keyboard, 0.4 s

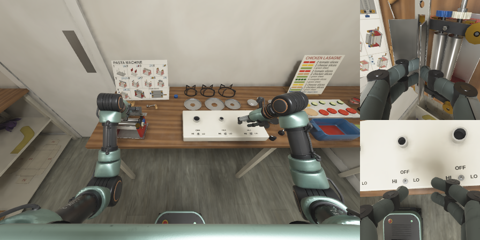R 329 480 396, -10 91 40, 99 11 0, 31, tips 0 -25 145, 12 23 146, -12 23 146. L -292 496 483, -14 81 57, -5 56 -82, 0, tips 0 7 144, 12 -5 146, -12 -5 146. Base. Head 0 49. Camera 671, 0 76 65, 100 0 0

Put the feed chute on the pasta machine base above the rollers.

R> a1 s1 L> a26 f13 s24 i3 e1
